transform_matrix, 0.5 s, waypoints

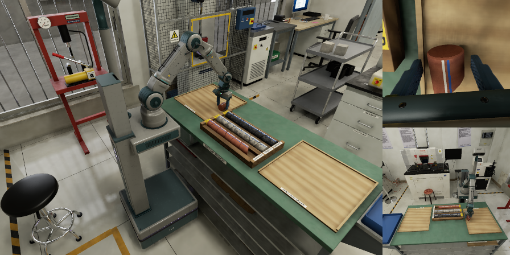R 576 -25 44, 0 0 -100, -21 98 0, 68. Base. Camera -337 -1059 886, 42 68 -60, 84 -54 -1
matrix: -0.977 -0.213 0.003 0.576 -0.213 0.977 0.002 -0.025 -0.003 0.001 -1.000 0.044; gripper: 0.068
base: 0.000 0.000 0.000

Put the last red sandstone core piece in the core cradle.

matrix: -0.977 -0.213 0.003 0.576 -0.213 0.977 0.002 -0.025 -0.004 0.001 -1.000 0.044; gripper: 0.038
